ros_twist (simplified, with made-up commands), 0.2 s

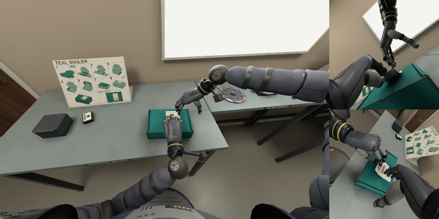R 497 -126 981, -2 -13 -99, 7 99 -13, 88, tips 15 -5 124, 21 99 125, 4 98 125, -13 98 121, -27 96 106. L 457 -46 961, 82 6 -57, -57 -4 -82, 0, tips 15 -42 123, 22 -53 125, 4 -54 125, -12 -50 121, -28 -51 109. Base. Head 0 48. Camera 129 1 1409, 67 0 -74, 0 -100 0

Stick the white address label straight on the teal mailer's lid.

right_twist: {linear: {x: -0.001, y: 0.072, z: -0.049}, angular: {x: 0.00, y: 0.00, z: 0.00}}
right_gripper: {position: 0.088}
right_thumb: {thumb_x: 0.000, thumb_y: 0.000, thumb_z: 0.000}
right_index: {index_x: 0.000, index_y: 0.000, index_z: 0.000}
right_middle: {middle_x: 0.000, middle_y: 0.000, middle_z: 0.000}
right_ring: {ring_x: 0.000, ring_y: 0.000, ring_z: 0.000}
right_little: {little_x: 0.000, little_y: 0.000, little_z: 0.000}
left_twist: {linear: {x: -0.024, y: -0.001, z: -0.048}, angular: {x: 0.00, y: 0.05, z: 0.00}}
left_gripper: {position: 0.000}
left_thumb: {thumb_x: 0.000, thumb_y: 0.000, thumb_z: 0.000}
left_index: {index_x: 0.000, index_y: 0.000, index_z: 0.000}
left_middle: {middle_x: 0.000, middle_y: 0.000, middle_z: 0.000}
left_ring: {ring_x: 0.000, ring_y: 0.000, ring_z: 0.000}
left_little: {little_x: 0.000, little_y: 0.000, little_z: 0.000}
cmd_vel: {linear: {x: 0.000, y: 0.000}, angular: {z: 0.00}}
head: {pan: 0.00, tilt: 0.00}
